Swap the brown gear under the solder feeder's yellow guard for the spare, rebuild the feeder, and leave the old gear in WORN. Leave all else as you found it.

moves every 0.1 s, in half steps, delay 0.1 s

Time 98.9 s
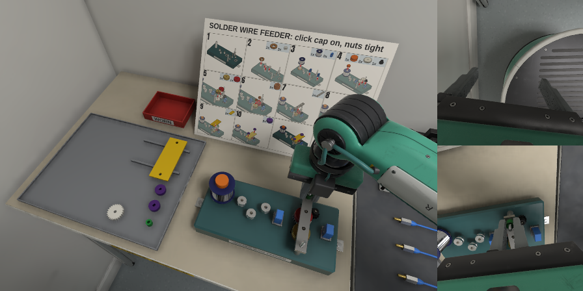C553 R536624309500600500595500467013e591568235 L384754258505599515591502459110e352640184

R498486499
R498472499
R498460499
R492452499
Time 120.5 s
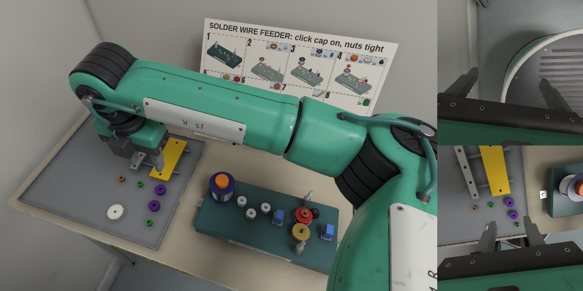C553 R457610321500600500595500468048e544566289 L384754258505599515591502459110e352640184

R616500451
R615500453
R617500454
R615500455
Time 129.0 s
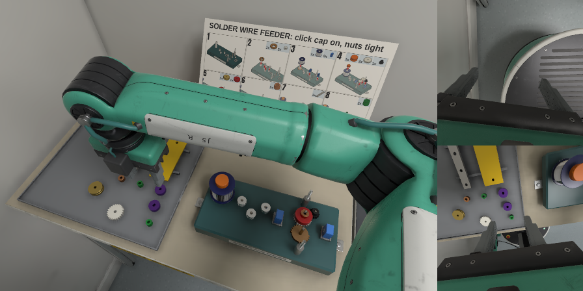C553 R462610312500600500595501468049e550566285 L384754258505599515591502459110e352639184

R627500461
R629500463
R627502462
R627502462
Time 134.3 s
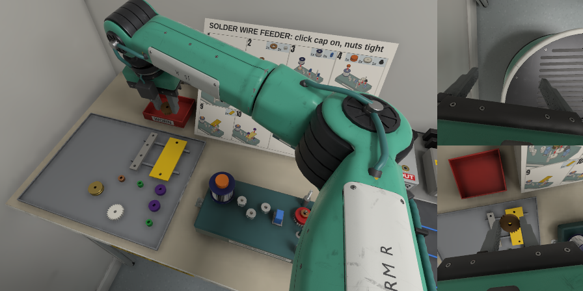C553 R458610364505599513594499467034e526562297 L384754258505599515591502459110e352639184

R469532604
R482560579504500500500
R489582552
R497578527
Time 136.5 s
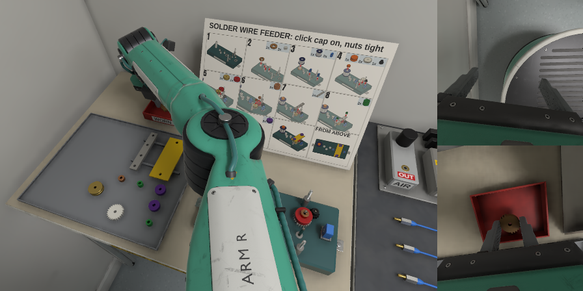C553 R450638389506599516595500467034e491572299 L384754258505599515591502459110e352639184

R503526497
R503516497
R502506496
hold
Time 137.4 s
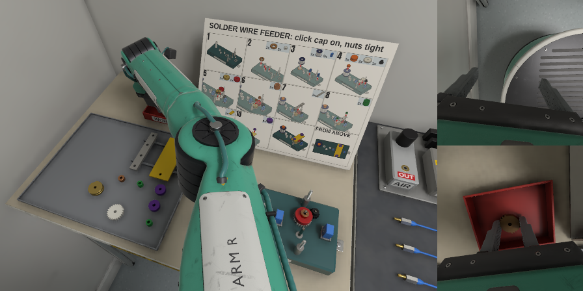C553 R450642389506599516595500467034e490573298 L384754258505599515591502459110e352639184

R502498496500500500512
hold
hold
hold
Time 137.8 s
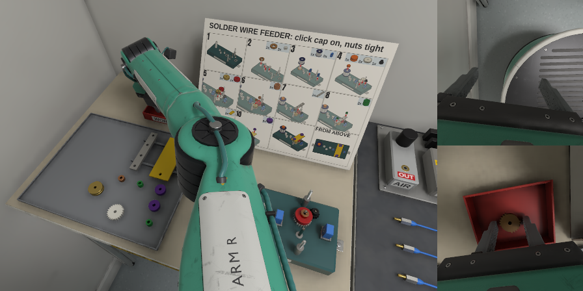C553 R450642389506599516595499467046e490573298 L384754258505599515591502459110e352639184

hold
R502490496
R502480496
R502468496502500501500
R500458494502500501503
R495452470500500500500
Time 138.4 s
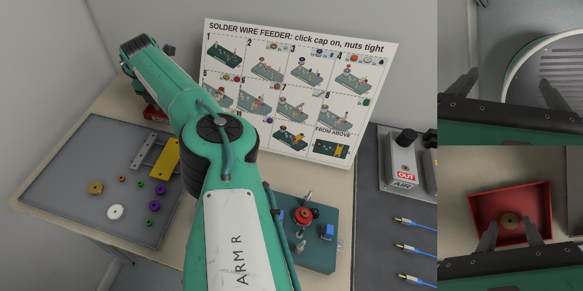C553 R450637389506598517595500468046e493571299 L384754258505599515591502459110e352639184

R485452437497500501500
R478464404494500504500
R471480379490500504500
R468492369488500503500
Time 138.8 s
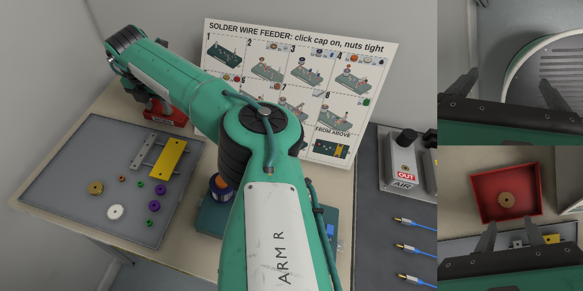C553 R446629374505599514595500467049e510569299 L384754258505599515591502459110e352639184

R467498369488500503500
R467500367488500503500e540526487
R467500367487500505500
R465500366487500505500
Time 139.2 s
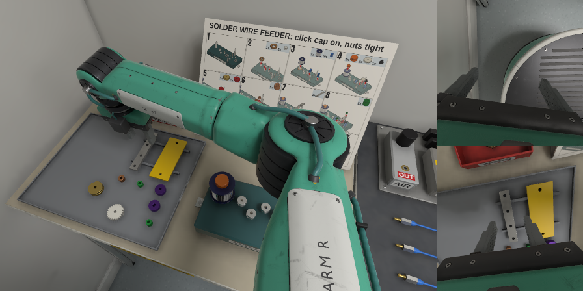C553 R439628346503600507595500468049e520573296 L384754258505599515591502459110e352639184

R467502369488500503500
R468510371
R470520381
R477530410497500501500
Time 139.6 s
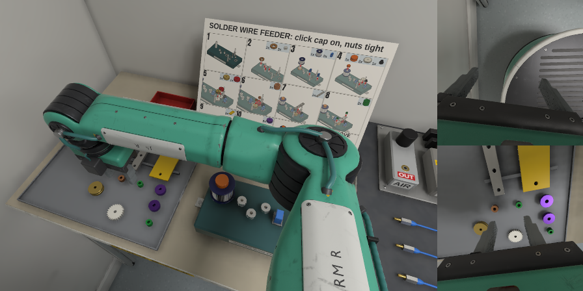C553 R432630319501600501595500468049e522578295 L384754258505599515591502459110e352639184

R488534447
R495524476
hold
R499500497
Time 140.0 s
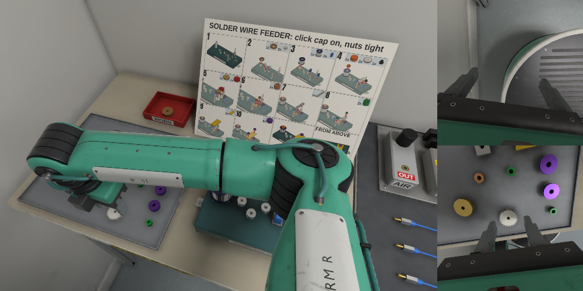C553 R430636309501600500595500468049e521581294 L384754258505599515591502459110e352639184

hold
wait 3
R498498499
hold
hold
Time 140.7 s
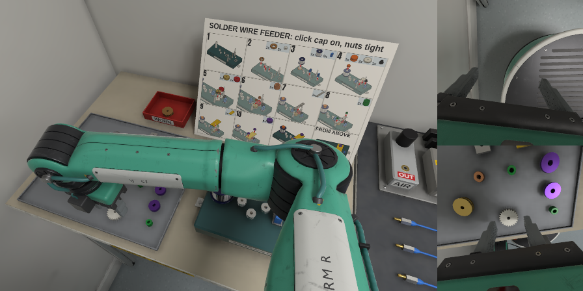C553 R430636309500600500595500468049e521581294 L384754258505599515591502459110e352639184

hold
R501504498
R500512500
R500520500
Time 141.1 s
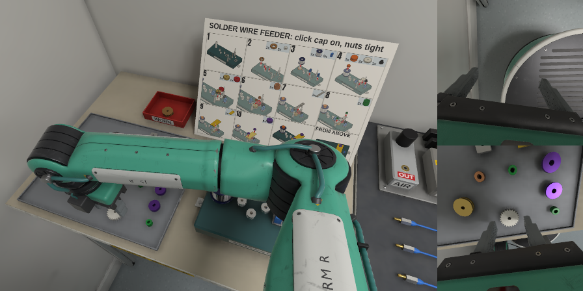C553 R429637309500600500595500468049e521582294 L384754258505599515591502459110e352639184

R501526498
R501524498
R501516498
hold
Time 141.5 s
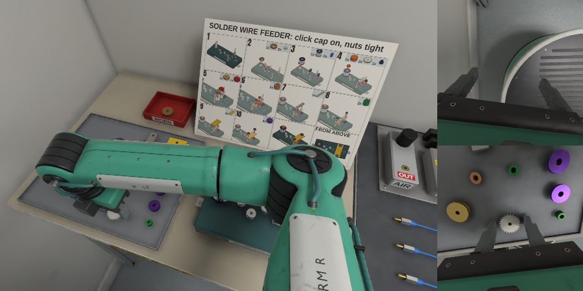C553 R429642310500600500595500468049e520584293 L384754258505599515591502459110e352639184

hold
R501498498500500500460
R501498498500500500460
R501498498500500500464
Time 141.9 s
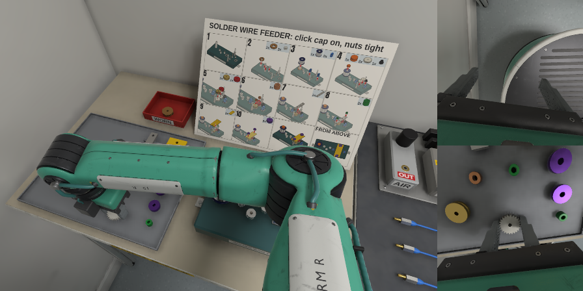C553 R429642310501600500595499468034e520584293 L384754258505599515591502459110e352639184

hold
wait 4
R502478496
R502454496
R503428497e508472508
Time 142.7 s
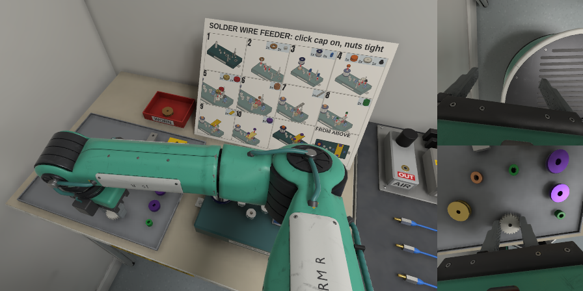C553 R429639310500600500595500468034e520584293 L384754258505599515591502459110e352639184

R512408497
R534396492500500500500
R559398490
R589422484
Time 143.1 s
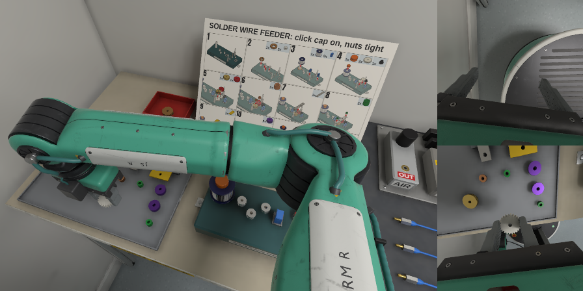C553 R436617309500600501595500468034e527572295 L384754258505599515591502459110e352639184

R611448480
R623474476
R627490478
R628498476
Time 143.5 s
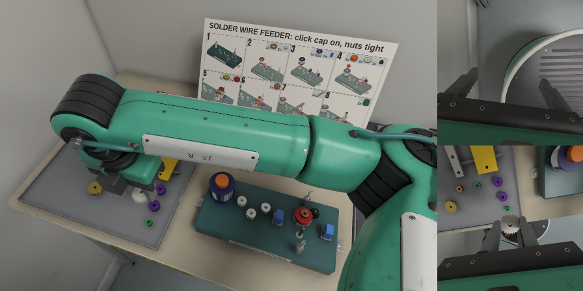C553 R457610305500600501595500468034e545568288 L384754258505599515591502459110e352639184

R629500477
R629500477
R626500475
R628500476
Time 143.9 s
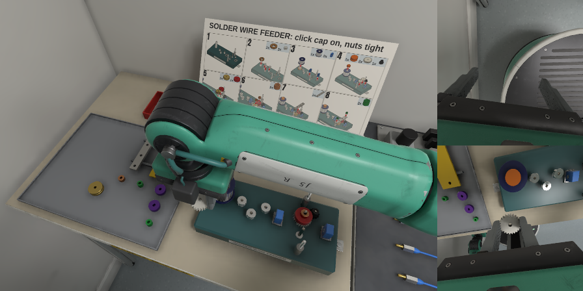C553 R489610300500600500595501468034e574567265 L384754258505599515591502459110e352639184

R628500476
R627504478
R622510478
R611528480
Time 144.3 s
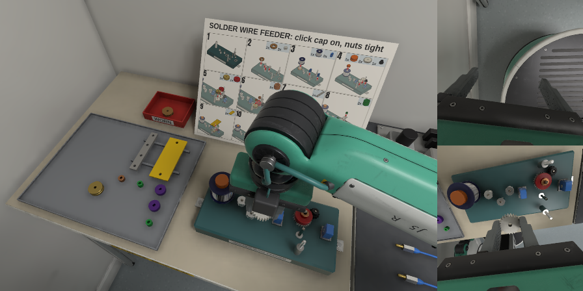C553 R516611295499600500595501468034e590565239 L384754258505599515591502459110e352639184

R595546481
R562552487
R528546495
R505526498
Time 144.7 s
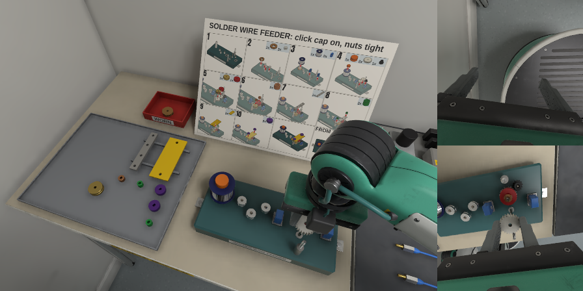C553 R531620293500600500595500468034e594566226 L384754258505599515591502459110e352639184

R498508499
hold
hold
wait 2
R494496500
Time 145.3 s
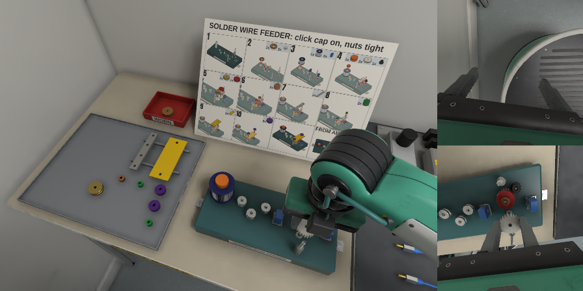C553 R531623293500600500595500468034e594567225 L384754258505599515591502459110e352639184

hold
hold
hold
R498500499
R498502499
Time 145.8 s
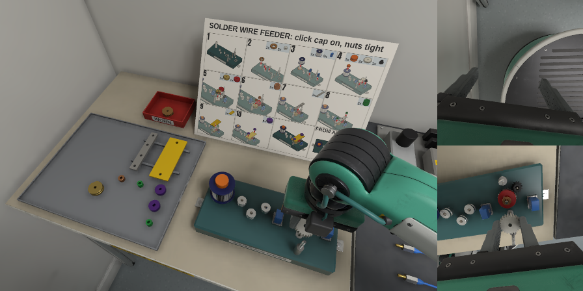C553 R531623293500600500595500468034e594567225 L384754258505599515591502459110e352639184

R498506499
R499508497
R499508497
R496508498
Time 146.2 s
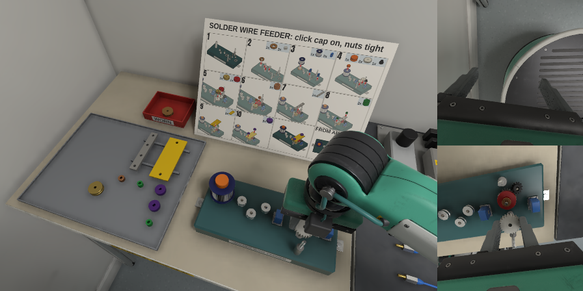C553 R531624293500600500595500468034e594567225 L384754258505599515591502459110e352639184

R496510498
R498510499
R499510497
R497508497
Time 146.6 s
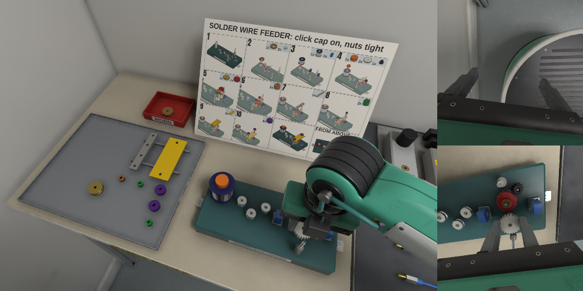C553 R531627293500600500595500468034e594569225 L384754258505599515591502459110e352639184

R498508499
R498508499
R498508499
R496508498
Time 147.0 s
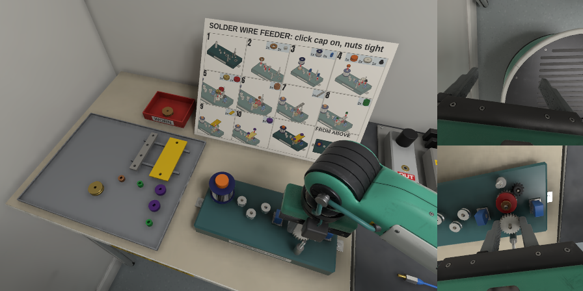C553 R531629293500600500595500468034e594569225 L384754258505599515591502459110e352639184

R496510498
R499510497
R499510497
R498508499
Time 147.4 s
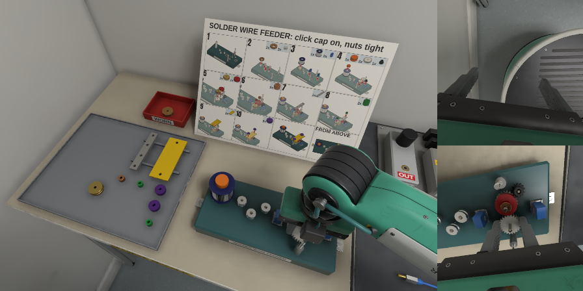C553 R531632293500600500595500468034e594570225 L384754258505599515591502459110e352639184

R498508499
R498510499
hold
R497502497
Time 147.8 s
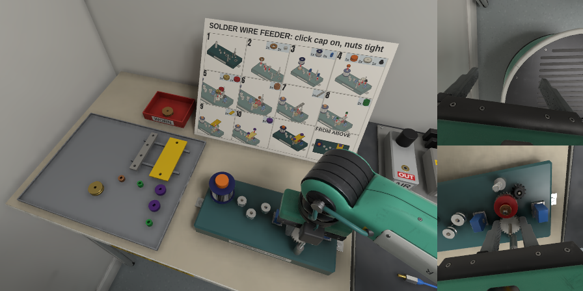C553 R531634293500600500595500468034e594571225 L384754258505599515591502459110e352639184

hold
hold
R498500499500500500512
hold
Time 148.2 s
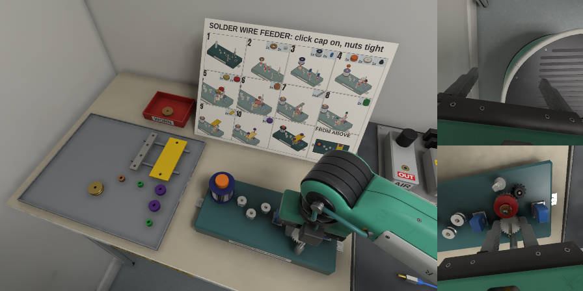C553 R531634293500600500595500468038e594571225 L384754258505599515591502459110e352639184

hold
hold
R499494497
R499480497
R498464499
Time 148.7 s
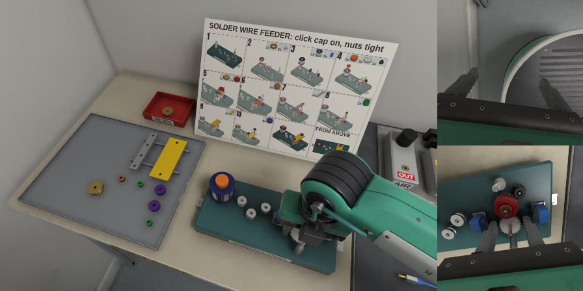C553 R531634293500600500595500468046e594571225 L384754258505599515591502459110e352639184

R498450499
R494440500500500500503
R477428503e496478524
R456420512e491474546
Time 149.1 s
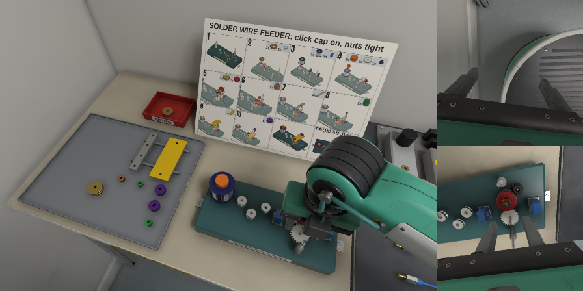C553 R530624293500600500595500468046e594568225 L384754258505599515591502459110e352639184

R422434521
R391458528
R376478532
R372490535
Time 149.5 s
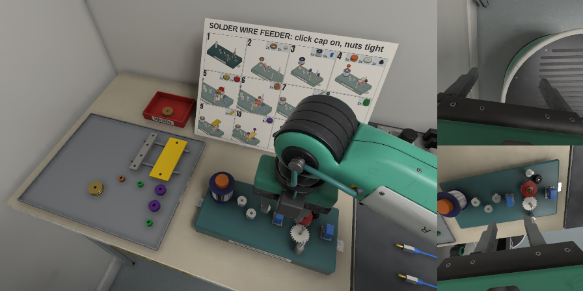C553 R512611298500600500595500468049e585566249 L384754258505599515591502459110e352639184

R373496533
R372498531
R372498531e404502603
R373498533
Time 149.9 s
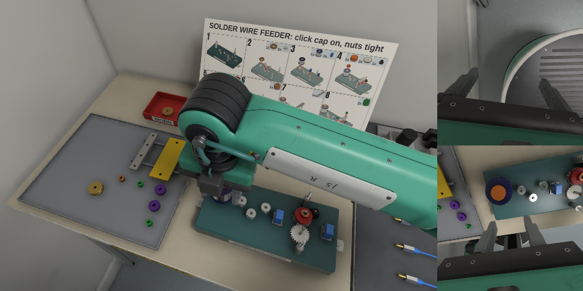C553 R484610306500600500595500468049e566568273 L384754258505599515591502459110e352639184

R373498533
R373498533
R372498535
R375500534
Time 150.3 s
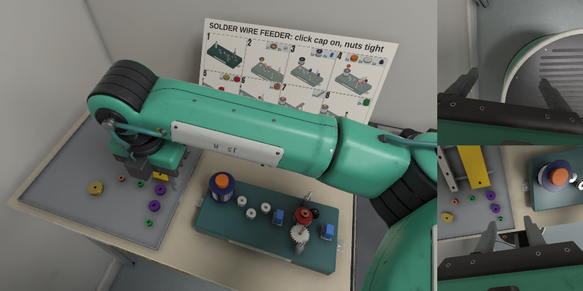C553 R456610313501600500595499468049e541568290 L384754258505599515591502459110e352640184

R376502532
R375508534
R382528533
R394554529
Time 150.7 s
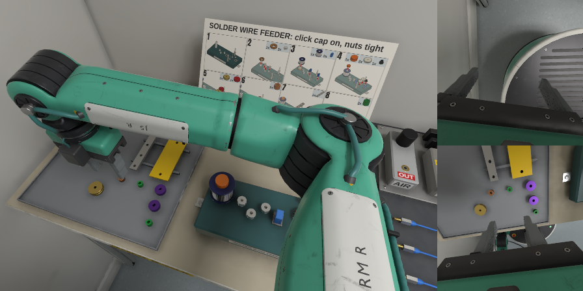C553 R429611321501600499595499468049e515568298 L384754258505599515591502459110e352640184

R422584521
R451600514
R478588506
R495562502
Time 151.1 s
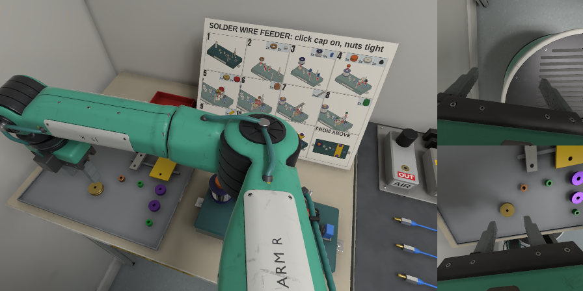C553 R413630325501600499595499468049e502576298 L384754258505599515591502459110e352640184

R503532499
hold
hold
hold
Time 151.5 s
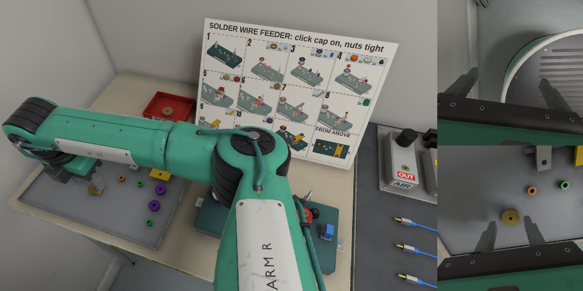C553 R413636325500600500595500468049e502578298 L384754258505599515591502459110e352640184

hold
hold
R505498498
hold
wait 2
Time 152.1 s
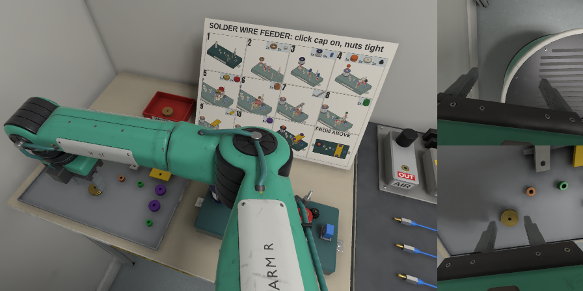C553 R414636325500600500595500468049e503578298 L384754258505599515591502459110e352640184

R501504498
R501510498e497512497
R501520498e498518495
R501526498
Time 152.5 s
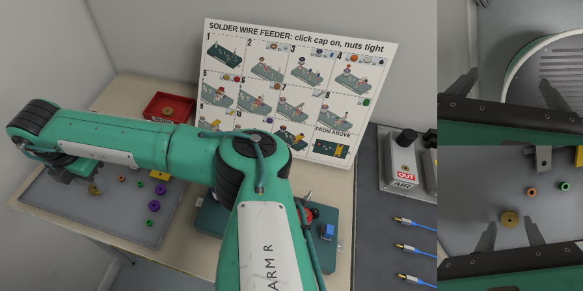C553 R414638325500600500595500468049e502580297 L384754258505599515591502459110e352639184

R501522498
R501512498
hold
hold
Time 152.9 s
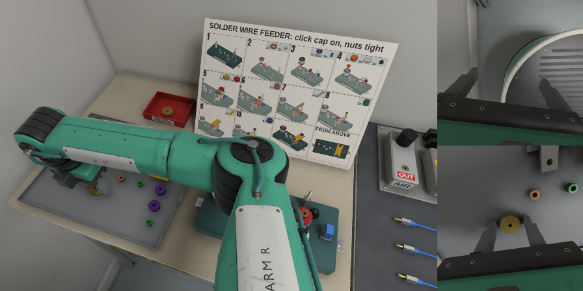C553 R414642325500600500595500468049e502582296 L384754258505599515591502459110e352639184

R503500499500500500460
R503500499500500500460
R502498496500500500460
R502498496500500500490
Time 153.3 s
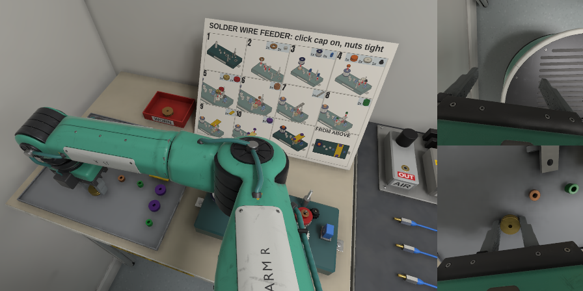C553 R414642325500600500595500468034e502582296 L384754258505599515591502459110e352639184

R501498498502500501490
R501498498502500501490
R501498498500500500500
hold
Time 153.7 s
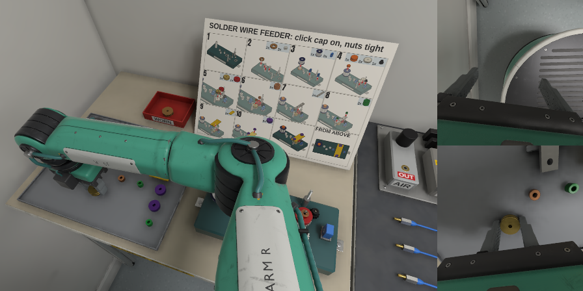C553 R414642325500600500595500468034e502582296 L384754258505599515591502459110e352639184

hold
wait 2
R503476499
R503452499
R506424496
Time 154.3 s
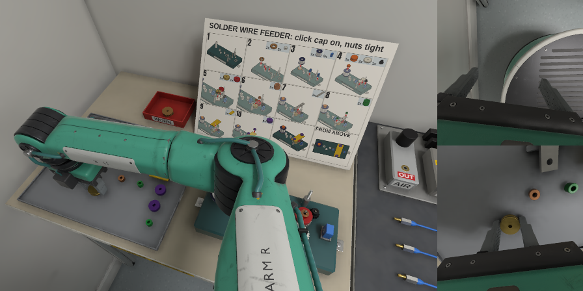C553 R414639325500600500595500468034e502580297 L384754258505599515591502459110e352639184

R512406492
R535394489
R563398483e560458502
R593420474e588474492
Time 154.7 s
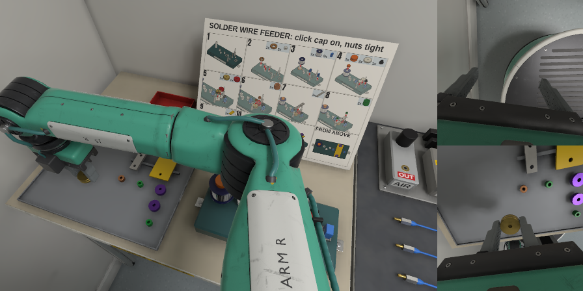C553 R419619324500600501595500468034e511570299 L384754258505599515591502459110e352639184

R614450466
R624476463
R627492462
R629498461
